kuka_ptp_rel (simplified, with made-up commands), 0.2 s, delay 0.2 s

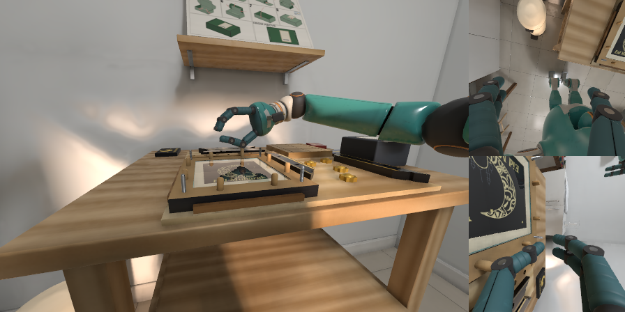R joints 63 61 -20 86 130 -72 -70, 552 -154 894, 0 95 -32, 0 32 95, 12, tips 0 -12 145, 12 17 147, -12 16 146. L joints 149 83 -76 120 -50 103 -15, 358 193 1070, 0 0 -100, 0 -100 0, 126, tips 0 75 145, 12 -74 147, -12 -74 147. Torso joints 353. Base. Camera 177 -34 926, 91 -36 -22, -37 -93 0

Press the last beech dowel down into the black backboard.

R: PTP_REL {A1 -0.08, A2 0.11, A3 -0.15, A4 0.05, A5 0.16, A6 0.11, A7 -0.14}
R: GRIP(21.0)
R: SET_thumb({thumb_x 0.0, thumb_y -3.4, thumb_z 0.0})
L: PTP_REL {A1 -0.07, A2 -0.05, A3 -0.03, A4 -0.06, A5 -0.06, A6 -0.02, A7 -0.06}
